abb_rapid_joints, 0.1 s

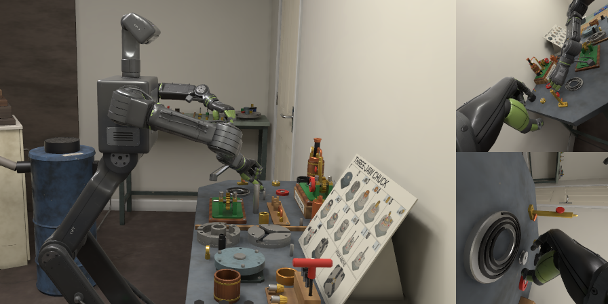R joints 76 13 -109 98 9 -42 22, 495 109 26, 74 0 -67, 0 100 0, 29, tips 15 17 124, 15 77 125, 6 43 74, -10 40 66, -22 39 60. L joints 96 106 -98 121 133 -42 -54, 365 334 206, 27 -31 -91, -61 68 -41, 35, tips 15 -13 125, 15 -81 126, 6 -43 74, -10 -40 66, -21 -39 60. Torso joints 449. Base. Camera 305 -1729 546, 3 98 -21, 100 -3 3
T_ROB_R: MoveAbsJ [75.7,12.7,-109.3,97.7,8.9,-42.2,22.5], vmax, fine, tool0;
T_ROB_R: g_MoveTo 28.5;
T_ROB_R: Set_thumb [15.0,16.7,124.2];
T_ROB_R: Set_index [15.0,77.0,125.3];
T_ROB_R: Set_middle [6.2,43.4,74.1];
T_ROB_R: Set_ring [-10.0,40.3,66.1];
T_ROB_R: Set_little [-21.5,39.4,59.9];
T_ROB_L: MoveAbsJ [95.8,106.4,-97.6,121.4,132.9,-42.0,-54.1], vmax, fine, tool0;
T_ROB_L: g_MoveTo 34.7;
T_ROB_L: Set_thumb [14.7,-12.7,124.8];
T_ROB_L: Set_index [15.1,-81.3,125.7];
T_ROB_L: Set_middle [6.3,-43.4,74.3];
T_ROB_L: Set_ring [-9.8,-40.3,66.0];
T_ROB_L: Set_little [-21.5,-39.3,59.7];
Set_torso [448.7];
Set_base [0.0,0.0,0.0];

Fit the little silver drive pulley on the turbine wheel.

T_ROB_R: MoveAbsJ [74.2,12.6,-109.3,96.5,7.3,-41.6,22.7], vmax, fine, tool0;
T_ROB_R: Set_thumb [15.1,16.5,124.2];
T_ROB_R: Set_index [15.0,77.1,125.3];
T_ROB_R: Set_middle [6.2,43.4,74.2];
T_ROB_R: Set_ring [-10.0,40.3,66.0];
T_ROB_R: Set_little [-21.3,39.4,60.0];
T_ROB_L: g_MoveTo 34.3;
T_ROB_L: Set_thumb [14.7,-12.5,124.8];
T_ROB_L: Set_index [15.0,-81.1,125.7];
T_ROB_L: Set_middle [6.3,-43.4,74.4];
T_ROB_L: Set_ring [-9.8,-40.4,66.1];
T_ROB_L: Set_little [-21.3,-39.3,59.7];
Set_base [0.2,0.2,0.0];
